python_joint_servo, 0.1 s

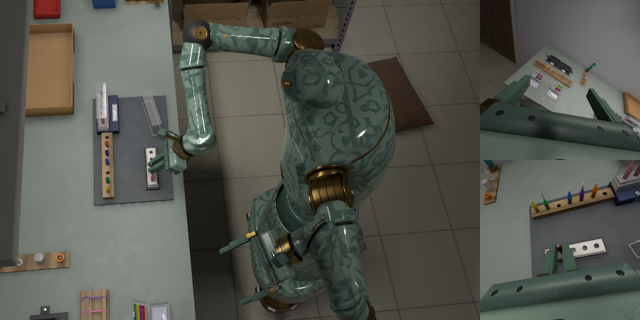R joints 114 9 -120 109 -160 85 91, 561 -13 848, 70 2 -72, 2 -100 0, 11. L joints -12 79 89 131 -139 124 4, 382 472 1196, 83 17 -53, 31 -93 20, 110. Torso joints 220. Base. Camera 536 965 2573, -12 -49 -86, -99 10 8
right.servo_j([1.998, 0.160, -2.102, 1.894, -2.788, 1.484, 1.584])
right.gripper.move(0.011)
left.servo_j([-0.205, 1.378, 1.549, 2.279, -2.431, 2.170, 0.078])
left.gripper.move(0.110)
torso.move(0.220)
base.move(0.000, 0.000, 0.000)

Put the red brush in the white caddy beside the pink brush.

right.servo_j([1.985, 0.156, -2.109, 1.889, -2.800, 1.483, 1.591])
right.gripper.move(0.008)
